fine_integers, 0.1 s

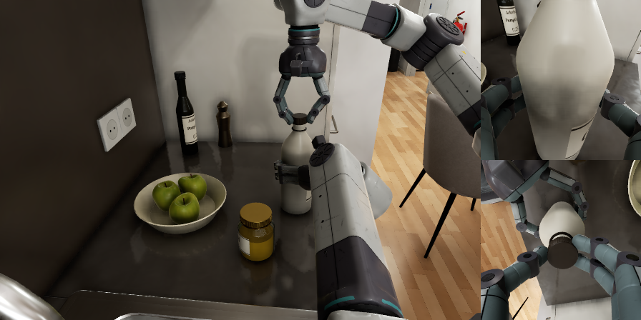R 519 -341 240, -1 1 -100, 99 -15 -1, 24, tips 0 -21 145, 12 20 147, -12 20 146. L 520 -338 120, 40 -87 -29, -91 -41 0, 66, tips 0 43 145, 12 -40 146, -12 -40 146. Camera 550 315 492, 14 -87 -48, -99 -13 -4
51948,-34146,24036,-23761,-20370,-54,2367,0,-2058,14494,1152,1995,14661,-1151,2044,14635,52033,-33778,11954,17753,-11475,13138,6642,0,4324,14498,1151,-4048,14626,-1151,-4008,14625

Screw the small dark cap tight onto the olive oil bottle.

51914,-34157,23766,-23759,-20372,-56,896,0,-1051,14126,1151,1113,14342,-1152,1146,14356,52019,-33759,11988,17752,-11475,13138,5197,0,846,13611,1151,-1181,14023,-1151,-1140,14023
